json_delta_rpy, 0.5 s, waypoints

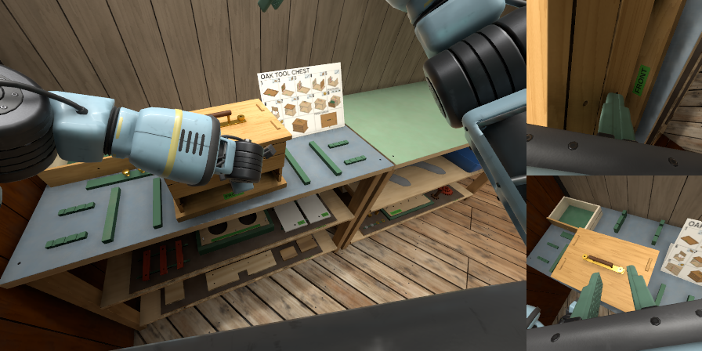R 662 -103 532, 46 51 -72, 75 -67 0, 34. L 562 16 159, 65 16 -75, -72 -19 -67, 0. Base. Head -8 45. Camera 127 -11 578, 70 -10 -71, -14 -99 0

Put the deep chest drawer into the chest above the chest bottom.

{"right": {"position": {"x": 0.5, "y": -0.1, "z": -0.2}}, "left": {"position": {"x": -28.9, "y": 16.8, "z": 81.7}, "rotation": {"roll": -5.7, "pitch": 5.6, "yaw": -2.3}, "grip": 0.18}, "base": {"forward": 0.1, "left": 0.0, "turn_left": 0.0}}
